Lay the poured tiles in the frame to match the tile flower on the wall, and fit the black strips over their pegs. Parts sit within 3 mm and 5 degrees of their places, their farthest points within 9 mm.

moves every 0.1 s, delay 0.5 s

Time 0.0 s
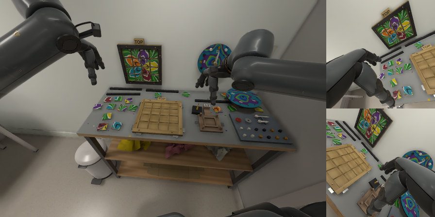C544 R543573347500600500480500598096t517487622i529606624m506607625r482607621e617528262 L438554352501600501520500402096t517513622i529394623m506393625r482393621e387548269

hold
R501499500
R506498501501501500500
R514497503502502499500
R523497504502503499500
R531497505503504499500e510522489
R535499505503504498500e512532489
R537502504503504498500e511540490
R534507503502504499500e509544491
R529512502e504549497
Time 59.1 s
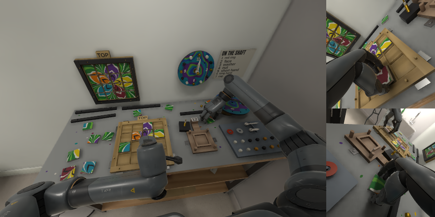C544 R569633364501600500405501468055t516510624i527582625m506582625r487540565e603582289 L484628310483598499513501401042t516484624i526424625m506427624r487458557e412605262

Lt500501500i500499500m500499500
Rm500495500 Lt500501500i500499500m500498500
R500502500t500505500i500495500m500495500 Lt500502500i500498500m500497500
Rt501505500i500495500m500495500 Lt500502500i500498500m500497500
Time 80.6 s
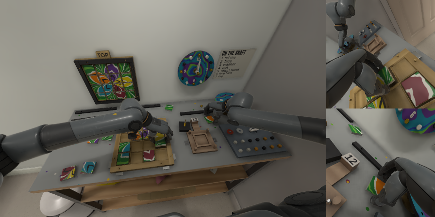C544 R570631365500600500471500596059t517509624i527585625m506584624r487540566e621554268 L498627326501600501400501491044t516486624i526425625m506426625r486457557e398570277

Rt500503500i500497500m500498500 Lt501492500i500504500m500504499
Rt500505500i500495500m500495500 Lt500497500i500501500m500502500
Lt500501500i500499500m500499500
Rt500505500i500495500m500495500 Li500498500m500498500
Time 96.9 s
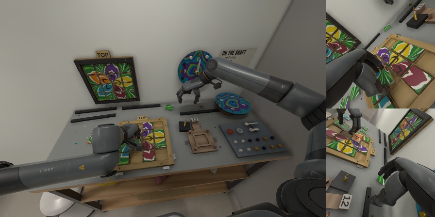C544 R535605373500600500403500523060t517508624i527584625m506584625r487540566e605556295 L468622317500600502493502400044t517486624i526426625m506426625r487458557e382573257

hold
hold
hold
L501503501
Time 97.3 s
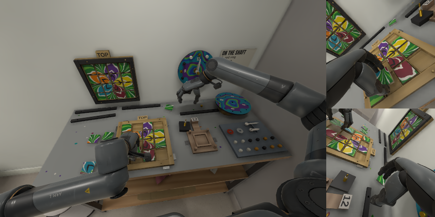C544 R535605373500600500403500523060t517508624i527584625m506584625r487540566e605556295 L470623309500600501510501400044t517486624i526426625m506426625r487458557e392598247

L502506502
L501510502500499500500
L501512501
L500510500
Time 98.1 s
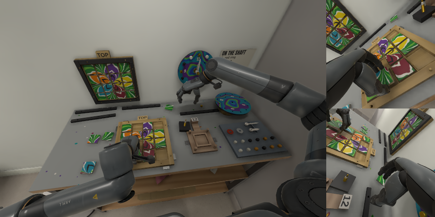C544 R535605373500600500403500523060t517508624i527584625m506584625r487540566e605556295 L470627309499600501512501401044t517486624i526426625m506426625r487458557e393601245

Lt500494499i500503499m500503499
Lt500499500i500500501m500501500
Lt500501500i500499500m500499500
Lt500502500i500498500m500498500
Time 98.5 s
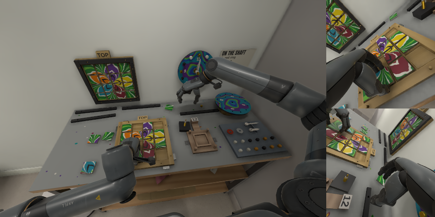C544 R535605373500600500403500523060t517508624i527584625m506584625r487540566e605556295 L470629309500600501513501401044t516486624i526426625m506426625r487458557e393601245

Lt500503500i500498500m500498500
L500500499t500504500i500497500m500497500
L498494500t500508500i501492500m500492500r500501504
L493486502500501500500t500508500r500502506
L477484509500502500500t500502500r500501507
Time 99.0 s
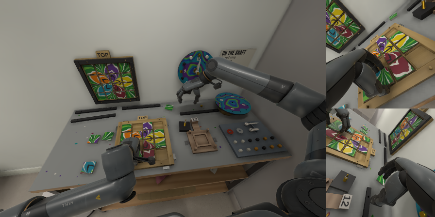C544 R535605373500600500403500523060t517508624i527584625m506584625r487540566e605556295 L470629309500600501513501401046t516487624i526424625m506424625r487458557e393601245

L461487515500503500500t500498500r500501506
L453492518500503500500r500500504
L450495519500503500500
L449497520500503500500r500500501e477468475
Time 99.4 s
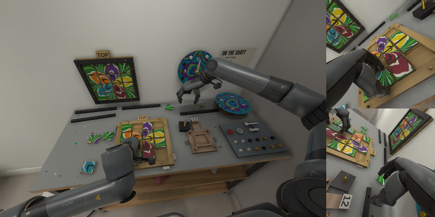C544 R535605373500600500403500523060t517508624i527584625m506584625r487540566e605556295 L470628309499600501513501401054t516491624i526421625m506420625r487458557e393601245

L450499520500503500500
L450501520500503500500
L449502520500503500500
L450503520500503500500
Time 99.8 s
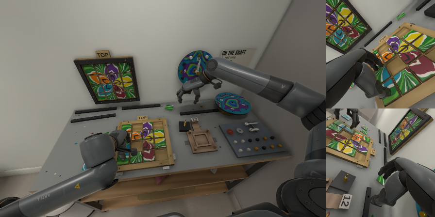C544 R535605373500600500403500523060t517508624i527584625m506584625r487540566e605556295 L453622316499600500508501400060t516492624i527415625m506415625r487460566e382589235

L454506519500503500500
L466507514501502500500
L480507508501501500500
L491504503
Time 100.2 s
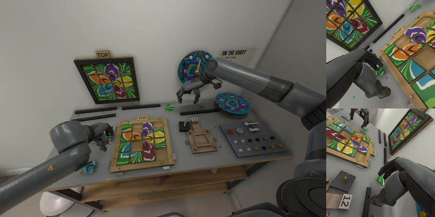C544 R535605373500600500403500523060t517508624i527584625m506584625r487540566e605556295 L430622325500600500503500400060t516492624i527415625m506415625r487460566e375577227

hold
L500500500
hold
L500502500
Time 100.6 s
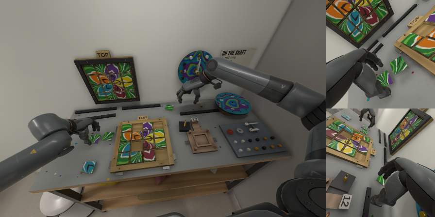C544 R535605373500600500403500523060t517508624i527584625m506584625r487540566e605556295 L414624331500600500499500400060t516492624i527415625m506415625r487460566e374573225

L501507500500501500500
L501513500501501500500
L501515500
L501514500501500500500
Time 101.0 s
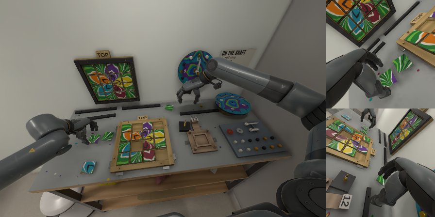C544 R535605373500600500403500523060t517508624i527584625m506584625r487540566e605556295 L412625332500600501499501400060t516492624i527415625m506415625r487460566e374573225

L501510500
L500507500
hold
Lt500499500
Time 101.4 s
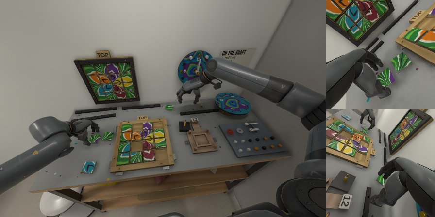C544 R535605373500600500403500523060t517508624i527584625m506584625r487540566e605556295 L412630332500600501498501400060t516492624i527415625m506415625r487460566e374576225

hold
Lt501498500
Lt501497500i500503500m500503500
Lt500495500i500505500m500505500
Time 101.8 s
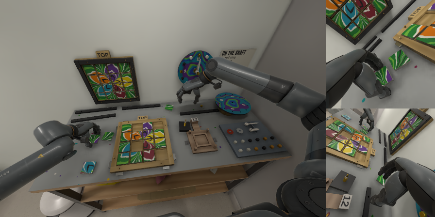C544 R535605373500600500403500523060t517508624i527584625m506584625r487540566e605556295 L412632333500600502498502400060t516492624i527415625m506415625r487460566e375578225

hold
Lt500495500i500505500m500505500
Lt500495500i500505500m500506500
Lt500495500i500505500
Lt501495500i500505500m500506500
Lt501495500i499505500m500506500
L500502500t501494500i499506500m500506500
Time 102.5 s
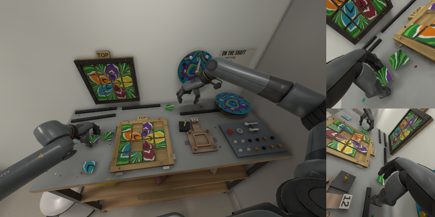C544 R535605373500600500403500523060t517508624i527584625m506584625r487540566e605556295 L412632333500600502498502400055t516491624i527420625m506419625r487460566e375578225

L500501500t500499500i500501500m500501500
L501499499t500494500i500502499m500502499
L501494499t501490499i500503499m500503498r500500498
L503488500t501487499i500505499m500505498r500500497
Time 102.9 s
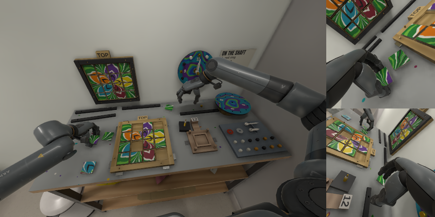C544 R535605373500600500403500523060t517508624i527584625m506584625r487540566e605556295 L412632333500600502498502400047t516489623i526425625m506425625r487460566e375578225

L514481505500499500500
L527477509500498500500t501488499i500506499m500506499r500500497e503504521
L540481513500497500500r500500497e508512531
L548487516499497500500
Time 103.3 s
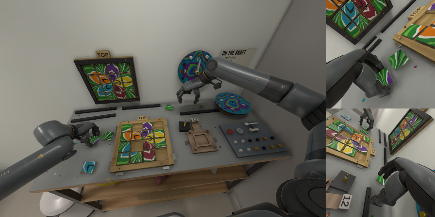C544 R535605373500600500403500523060t517508624i527584625m506584625r487540566e605556295 L412631332500600502498502400045t516489624i526427625m506427625r487460566e375577224

L552492518499497500500r500500497
L552496518500496500500
L552498517500496500500
L551500516500497500500t500488499r500499498
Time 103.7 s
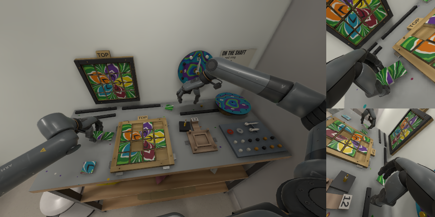C544 R535605373500600500403500523060t517508624i527584625m506584625r487540566e605556295 L423623336500600502501502400044t517488623i526427625m506427625r487460562e376579232

L547502515500497500500
L542504513500497500500e528507531
L529504509501498500500t501488499r500499499
L517504505501499500500
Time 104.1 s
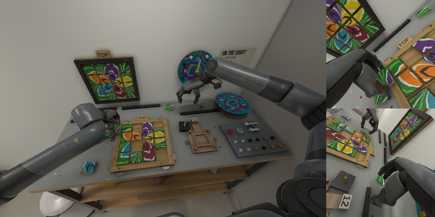C544 R535605373500600500403501523060t517508624i527584625m506584625r487540566e605556295 L446621343500600500507500400044t517488623i526427625m506427625r487460559e387589251

L507503502
hold
hold
hold
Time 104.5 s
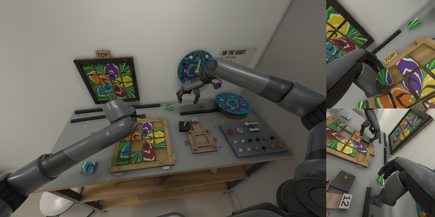C544 R535605373500600500403500523060t517508624i527584625m506584625r487540566e605556295 L463623349500600500511500401044t516488623i526427625m506427625r487459558e399592264

L499506503500499500500
L498512505500498500500
L499511503
L500506501
hold
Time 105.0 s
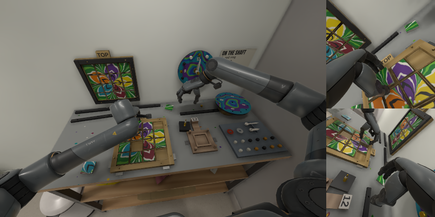C544 R535605373500600500403500523060t517508624i527584625m506584625r487540566e605556295 L465623350500600501511501401044t516488623i526427625m506427625r487458557e401593266

hold
L500501500
hold
Rt500501500i500501500
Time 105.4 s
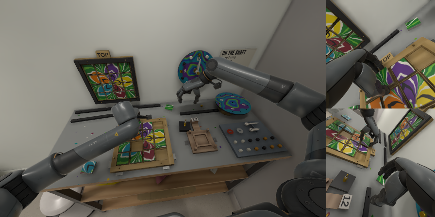C544 R535605373500600500403500523060t517508624i527584625m506584625r487540566e605556295 L465627351500600501513501401044t516488623i526427625m506427625r487458557e401594265

Rt516507501i501510499m500505501r500500501
Rt543531494i502523496m500516501r500499515
Rt555554478i505543484m500541496r499526546
Rt539571460i505546475m500557481r494576547
Rt502569455i503531480m500550476r492598519
Rt484547469r492582485
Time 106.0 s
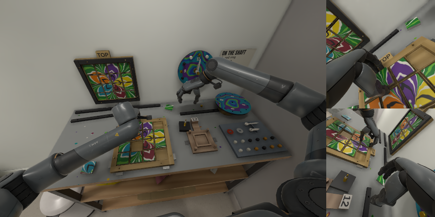C544 R535605373500600500403500523060t519510624i527587625m506585625r487540567e605556295 L465628351500600501513501401044t516488623i526427625m506427625r487458557e402594265

Rt486520487i501506494m500507494r497531485
Rt493503501i500500501m500490508r499507494
Rt495492511i499493507m500447523r503473515
Rt487486516i497478517m500403499r507424509
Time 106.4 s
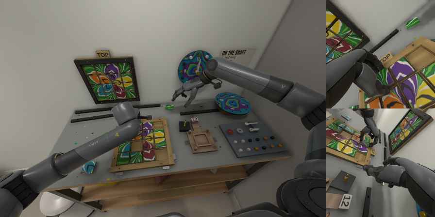C544 R535605373500600500403500523042t577580588i532636604m506642612r482604620e605556295 L465628351500600500513500401044t516488623i526427625m506427625r487458557e402594265

Rt478481515i498479515m500404458r508403471
Rt479484510i498484510m500441443r505428446
Rt487490504i499492505r501472448
Ri499492504r500497475
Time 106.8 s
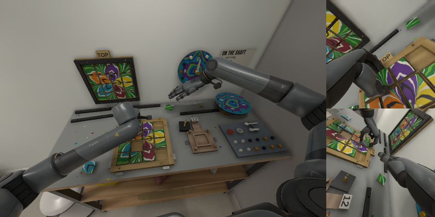C544 R535605373500600500403500523026t563599577i533640600m506644610r479637604e605556295 L465628351500600500513500401044t516488623i526427625m506427625r487458557e402594265

Rt497496503m500500493
Rm500501495r500500496 Lt502491500i500504500m500505499r500499499
R498497500t498499500i500498501 Lt501497500i500501500m500502500r500499500
R494496501500501501500 Lt500501500i500499500m500499500r500501500
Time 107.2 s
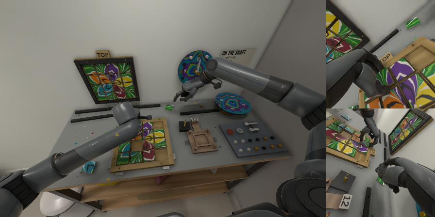C544 R535605373500600500403500523000t539580594i530616618m506539572r487537569e605556295 L465628351500600500513500401044t516488623i526427625m506427625r487458557e402594265

R484501503501505504500 Li500499500m500499500r500501501
R474508506502509507500e496504504 Lt500502500i500498500m500498500
R463515508502512510500t500500499 Lt500503500i500498500m500498500
R456517510503514512500 L500500500t500506500i501493500m500493500r500500501
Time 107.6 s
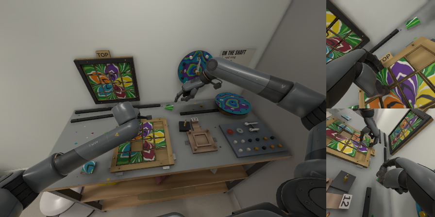C544 R535605373500600500403500523000t536576597i530611620m506540565r487537560e605556295 L465628351500600500513500401045t516488624i526427625m506427625r486457557e402594265

R454520511504514512500 L499495499t500508500i501491500m500491500r500501505
R453523511505515512500 L497490496500502500500t501507500m500492499r500502506
R454524511506515511500 L490487488500506500500t501501500m500496499r500501506
R453526509507514511500 L482488478500511500500t500496500r500500505
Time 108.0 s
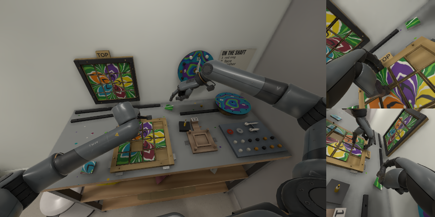C544 R524608376491600502407491534000t535577595i530610621m506540564r487537559e603559297 L465628351500600501513501401048t516489624i526424625m506424625r487458557e401594265

R455529507507513511500 L475492470500515499500t500495500
R459532507507512510500 L471495465499518499500
R470533506506510507500 L470497463499519500500e463476454
R481532504504507504500 L469498463499519500500
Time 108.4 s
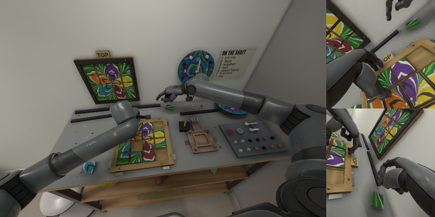C544 R506616380478597511417475551000t535577594i530610621m506540564r487537559e599565300 L464625350500600500510500401064t517496624i527416625m506416625r487460562e401594265

R491524502503504502500 L469499463499519499500
R497515501 L470500463499519499500
R499507500 L470501463499519500500
R500503500 L469501463499520500500
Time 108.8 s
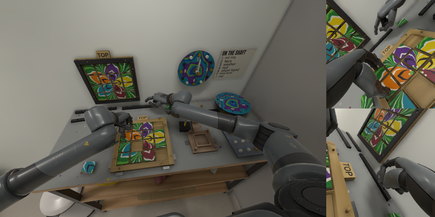C544 R487631385467591525433459562000t535577594i530610621m506540564r487537559e584591298 L451622334500600501483501401060t517492624i527416625m506415624r487460566e383586246

L469502463498519500500
L470503464498518500500
L473504469499516499500
L477504474500515499500
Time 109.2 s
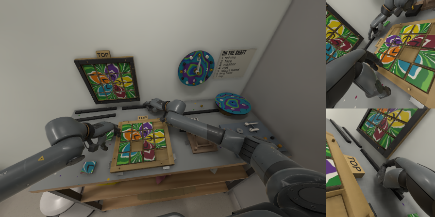C544 R484638386467590528436456563000t535577594i530610621m506540564r487537559e579598296 L438622318500600500455500411060t517492624i527416625m506415624r487460566e373568225

L483505483500516500500
L490505490499519500500
L496503496499528500500
L498501499500538500500
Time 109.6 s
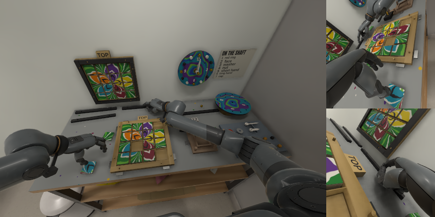C544 R484638386467590529436456563000t535577594i530610621m506540564r487537559e579599295 L425623303500600499432499426060t517492624i527416625m506415624r487460566e373538213

L500500500500546499500
L500500501500550499500e495557529
L500500501500552500500
L500499501499553501500
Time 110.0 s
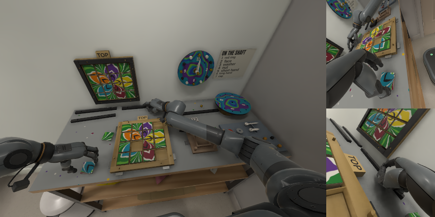C544 R484638386467590529436456563000t535577594i530610621m506540564r487537559e579599295 L421625298499600499413499451060t517492624i527416625m506415624r487460566e374537213

L499500501499553501500e508530543
L499500501500552501500
L499500501500552501500e509504539
L499500501500551501500e507485538
